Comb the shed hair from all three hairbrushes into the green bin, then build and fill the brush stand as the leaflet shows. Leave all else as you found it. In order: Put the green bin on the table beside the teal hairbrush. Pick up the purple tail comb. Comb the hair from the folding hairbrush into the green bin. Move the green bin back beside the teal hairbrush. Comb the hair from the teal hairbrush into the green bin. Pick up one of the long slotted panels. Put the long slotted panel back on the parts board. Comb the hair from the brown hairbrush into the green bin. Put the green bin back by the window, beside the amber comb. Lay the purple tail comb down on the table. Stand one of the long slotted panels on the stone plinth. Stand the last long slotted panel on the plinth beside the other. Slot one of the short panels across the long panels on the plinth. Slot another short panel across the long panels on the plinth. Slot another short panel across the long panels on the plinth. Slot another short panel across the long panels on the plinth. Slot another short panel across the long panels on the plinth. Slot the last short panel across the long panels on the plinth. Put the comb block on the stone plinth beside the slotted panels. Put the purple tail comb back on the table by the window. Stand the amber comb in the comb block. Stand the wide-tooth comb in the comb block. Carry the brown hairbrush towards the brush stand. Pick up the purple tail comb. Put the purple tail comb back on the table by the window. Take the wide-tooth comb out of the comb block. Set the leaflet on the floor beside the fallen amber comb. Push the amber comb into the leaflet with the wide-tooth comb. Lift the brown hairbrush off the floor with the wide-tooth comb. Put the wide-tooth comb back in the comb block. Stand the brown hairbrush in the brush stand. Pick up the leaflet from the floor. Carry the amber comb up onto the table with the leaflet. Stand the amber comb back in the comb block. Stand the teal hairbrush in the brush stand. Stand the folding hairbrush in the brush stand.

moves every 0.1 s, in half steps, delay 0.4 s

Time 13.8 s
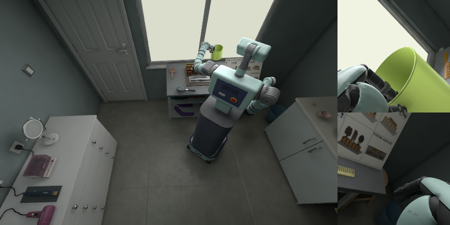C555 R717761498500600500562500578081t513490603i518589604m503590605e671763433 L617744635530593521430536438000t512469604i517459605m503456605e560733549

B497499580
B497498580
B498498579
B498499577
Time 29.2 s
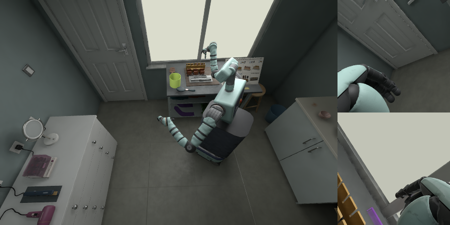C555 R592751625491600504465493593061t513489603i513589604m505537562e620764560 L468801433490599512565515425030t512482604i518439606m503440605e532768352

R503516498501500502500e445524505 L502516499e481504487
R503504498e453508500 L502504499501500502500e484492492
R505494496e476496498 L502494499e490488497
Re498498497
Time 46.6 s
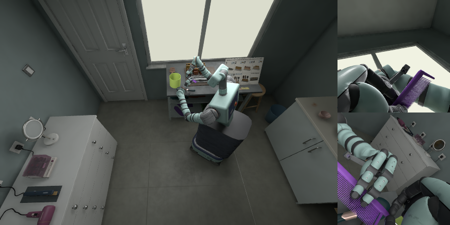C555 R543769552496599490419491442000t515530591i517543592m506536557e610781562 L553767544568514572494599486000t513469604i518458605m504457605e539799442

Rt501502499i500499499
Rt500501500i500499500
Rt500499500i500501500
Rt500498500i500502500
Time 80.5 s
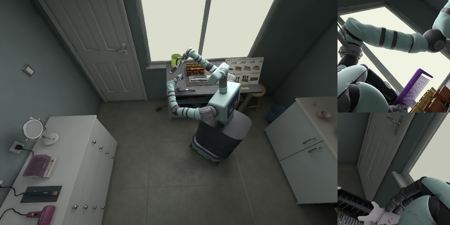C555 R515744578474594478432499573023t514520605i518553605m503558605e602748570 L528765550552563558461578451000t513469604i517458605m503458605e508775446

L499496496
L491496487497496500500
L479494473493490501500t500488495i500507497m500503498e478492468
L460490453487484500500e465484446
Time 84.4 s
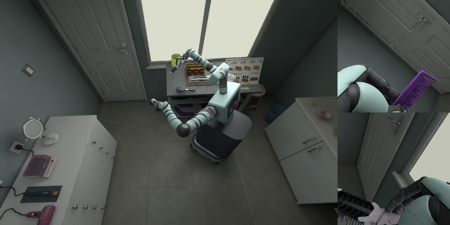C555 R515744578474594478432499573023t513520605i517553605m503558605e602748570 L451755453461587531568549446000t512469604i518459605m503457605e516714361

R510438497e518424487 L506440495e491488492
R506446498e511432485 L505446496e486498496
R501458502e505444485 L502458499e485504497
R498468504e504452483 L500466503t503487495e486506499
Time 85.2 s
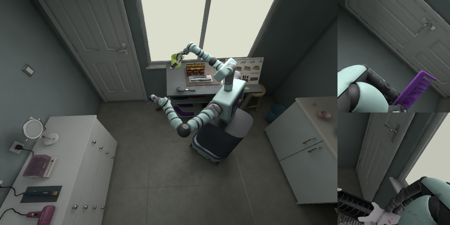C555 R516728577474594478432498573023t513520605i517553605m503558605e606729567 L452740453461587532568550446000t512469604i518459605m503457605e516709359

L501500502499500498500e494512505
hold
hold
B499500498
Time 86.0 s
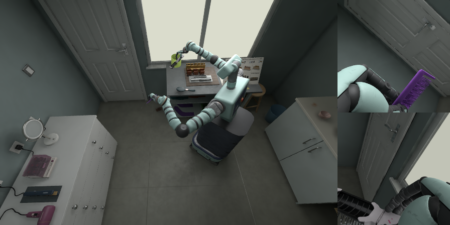C555 R515727578475594478432499573023t513520605i517553605m503558605e608722564 L451737453462587531568549446000t513469604i518459605m503458605e514711359

B467510437
B466511435
B467510438
B472509446
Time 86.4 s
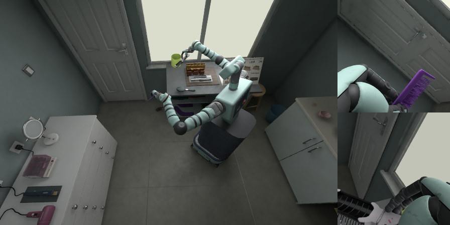C555 R534727582473594480440499580023t512521604i517553606m504558605e622721561 L457737465465587535562549439000t513469604i518459605m503458605e512710363

B479507459
B487504476
hold
hold
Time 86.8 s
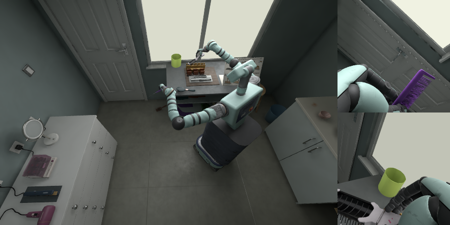C555 R571726583469594486456499590023t512521604i517553606m504558605e652721546 L474737483472587541549549428000t513469604i518459605m503458605e507710373

hold
hold
hold
hold
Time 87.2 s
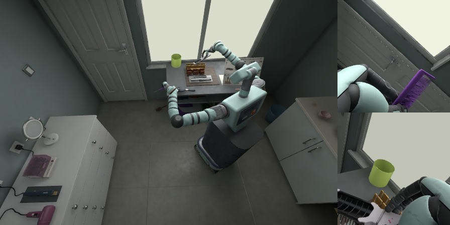C555 R582726582469594488461499592023t512521604i517553605m504558605e664722538 L479737488475587542545549426000t513469604i518459605m503458605e506711378

hold
hold
R508510493501500503500 L508492507502502501500
R516524484501502507500 L515486511
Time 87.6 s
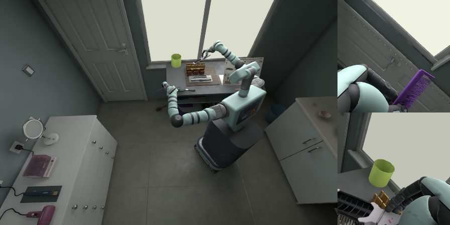C555 R582726583469594488462499592023t512521604i517553605m504558605e665721538 L479737488475587542545549426000t513469604i518459605m503458605e506710378

R526542471499504511500t501514496 L523476513503504504500
R534560460498504515500 L525468512506506506500
R540576454499504518500 L520462497507504504500
R543586448498504520500 L509460480507500504500
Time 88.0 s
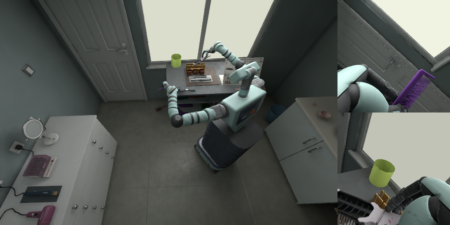C555 R583728582467594488462498592023t512521604i517553606m504558605e666723539 L480736489475587543544550426000t513469604i518459605m503458605e506711378

R543588444497504521500 L499464469507496504500
R544588442497504521500 L495470468505496503500
R543590444498506520500 L496480475503496502500
R542590446498506520500 L497490485
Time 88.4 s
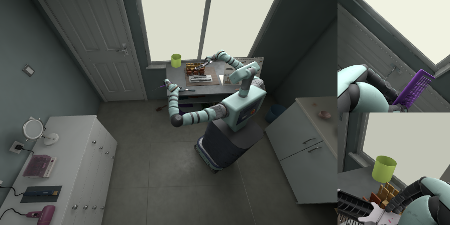C555 R589743573456589490466494594022t513521604i517553606m504558605e680736538 L483730490473584547541554426000t513469604i518459605m503458605e506710378

R540590445497504521500
R539588446498504520500 L502496497
R537584450498506515500
R532578456499506511500 L502496497
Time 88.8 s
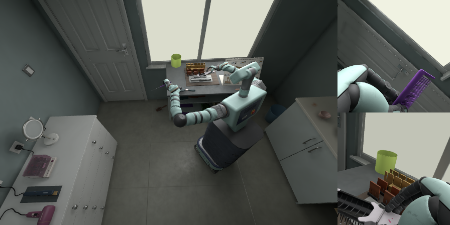C555 R598762561442581491471490595022t513521604i517553606m504558605e697753529 L482725485470582549542557430000t513469604i518459605m503458605e510700373

R521572466499506506500
R513564480 Lt501488495
R508554491500502500500
R502544497
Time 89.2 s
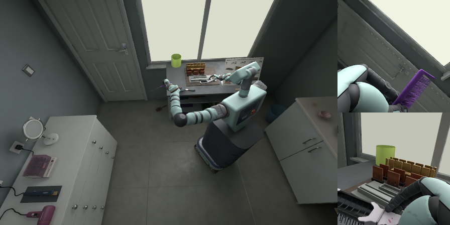C555 R606781550432573493477487596022t513521604i517553605m504558605e710769512 L482725485470582549542557430000t513469604i518459605m503458605e511699372

R501532498
R501522498
R503512499
R503506499
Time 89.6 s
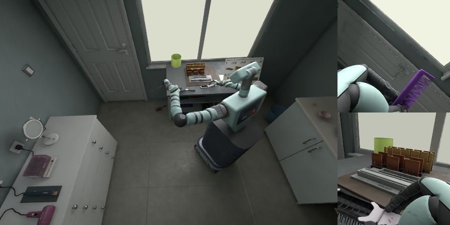C555 R608795546430571494479487597022t513521604i517553605m504558605e713777500 L482725485470582549542557430000t513469604i518459605m503458605e511699372

hold
hold
hold
Rt501513497i500495498m500491497
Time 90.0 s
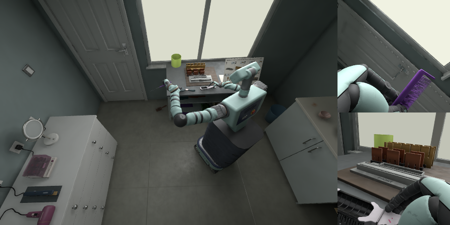C555 R608800546430571494479487597022t513521604i517553606m504558605e713779498 L482725485470582549542557430000t513469604i518459605m503458605e511699372

hold
R502498501
hold
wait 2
Rt500507499i500497500m500495499
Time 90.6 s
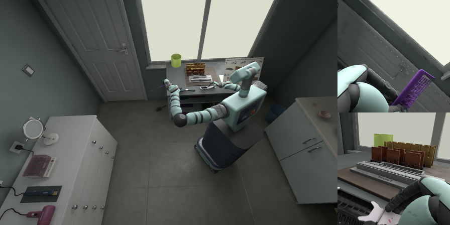C555 R608800546430571495479487597023t513521604i518553605m504558605e713779498 L482725485470582549542557430000t513469604i518459605m503458605e511699372

Rt500501500i500501500m500499500
Rt500499500m500501500
Rt500498500i500502500m500502500
Rt500498500i500503500m500502500
Rt500497500i500504500m500502500
Rt500492500i500513500m500508500
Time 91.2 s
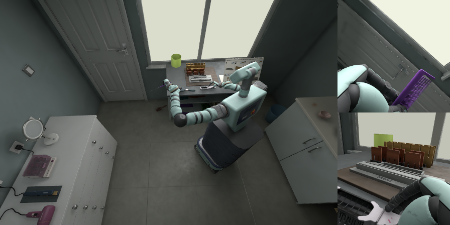C555 R608800547430571495479487597024t513520605i518554605m504559606e713779498 L482725485470582549542557430000t513469604i518459605m503458605e511699372

Rt500492500i500513500m500509500
Rm500506500
hold
Ri500501500
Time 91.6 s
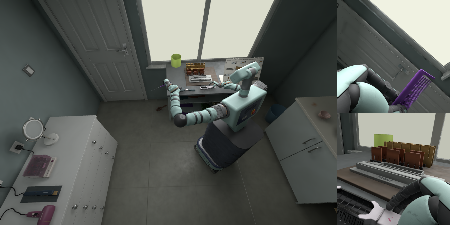C555 R608801547430572495479487597030t513517605i518557605m503562606e713779498 L482725485470582549542557430000t513469604i518459605m503458605e511699372

hold
hold
hold
hold
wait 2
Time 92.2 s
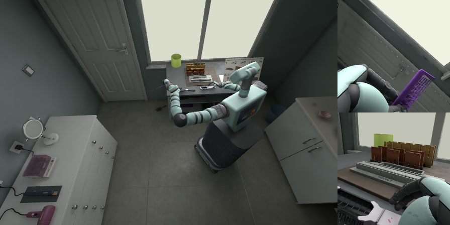C555 R608801547430571495479487597047t513510605i518569605m503569606e713779498 L482725485470582549542557430000t513469604i518459605m503458605e511699372

hold
R504494500
R509490500
R514482499
R519472499
R523458504501500498500
R524446514503500495500
R520442530504502489500
R517442548507502479500
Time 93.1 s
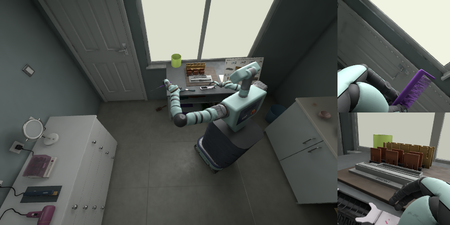C555 R609799547430571495479487597047t513510605i518569605m503569606e714778498 L482725485470582549542557430000t513469604i518459605m503458605e511699372

R515448568508502470500t499500500
R516452582510504462500
R515456588514504459500
R515458591515504458500
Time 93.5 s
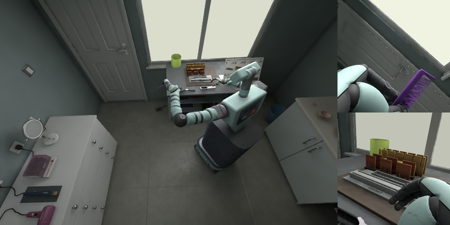C555 R615789550434575496479486597047t513510605i518569605m503569606e718772504 L482725484470582549542557430000t513469604i518459605m503458605e511699372

R516462587514506459500
R512466578511504465500
R510472560508504473500
R507480541506502481500
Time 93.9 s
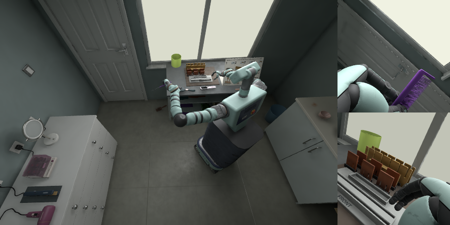C555 R618779568456590504477485596047t512510605i518569605m503569606e713759519 L482725485470582549542557430000t513469604i518459605m503458605e511699372

R504488521504502489500
R503494506
R502496501503500499500
hold
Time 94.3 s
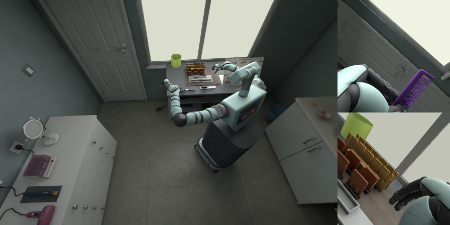C555 R622773585481597512476483596047t512510605i518569605m503569606e703749528 L482725485470582549542557430000t513469604i518459605m503458605e511699372

hold
B502501500
B507506501
B514512502
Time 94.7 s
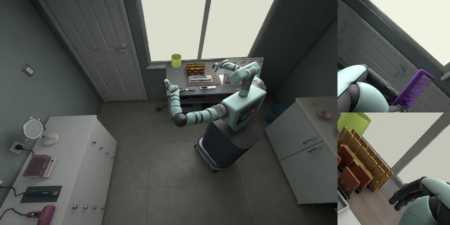C555 R622772588486598514476483595047t512510605i518569605m503569606e701748530 L482725485470582549542557430000t513469604i518459605m503458605e511699372

B522518503
B529525504
B535530505
R498496496 B540534505
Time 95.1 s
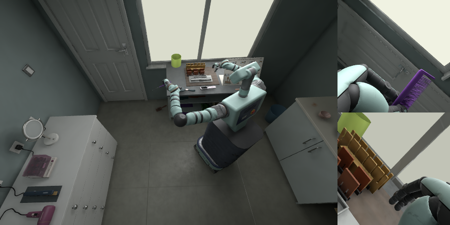C555 R621771589486598515476482595047t512510605i518569605m503569606e699748530 L481724485470582549542558430000t513469604i518459605m503458605e509699373

B545538506
B548541507
B550542507
B551543507
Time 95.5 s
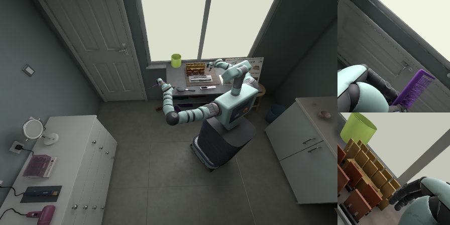C555 R603772594486598514474482595047t512510605i518569605m503569606e683748536 L465725488470582549543557430000t513469604i518459605m503458605e494699376

B552544507
B551543507
B548541507
B544538506
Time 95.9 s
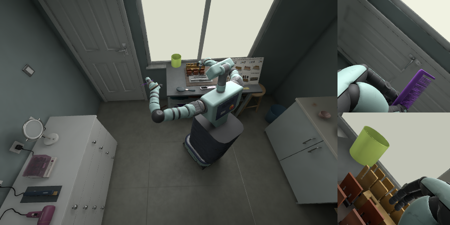C555 R574772601486598514472482595047t512510605i518569605m503569606e655748545 L437725493469582548544557431000t513469604i518459605m503458605e470699382

B540534505
B534529505
B528523504
B521518503
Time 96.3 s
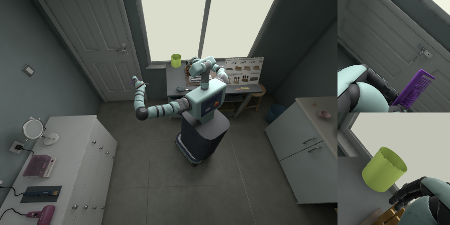C555 R542772609486598514470483594047t512510605i518569605m503569606e625748555 L407725498468582547546557432000t513469604i518459605m503458605e443698387

B514512502
B507505501
hold
hold
